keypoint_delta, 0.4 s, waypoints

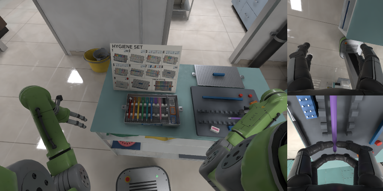R 588 712 303, 25 96 10, 3 -11 99, 4, tips 18 -11 131, 18 10 130, -18 6 129, -18 -5 129. L -368 647 245, 0 100 0, 100 0 10, 126, tips 18 74 147, 18 -74 147, -18 -74 147, -18 74 147. Base. Head -6 57. Camera 1635, 0 84 54, 100 0 0

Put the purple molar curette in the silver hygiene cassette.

R361484553495501524476503511t500507496i500490494m500492496r500508495 L499500500500501500500501500 B500500500
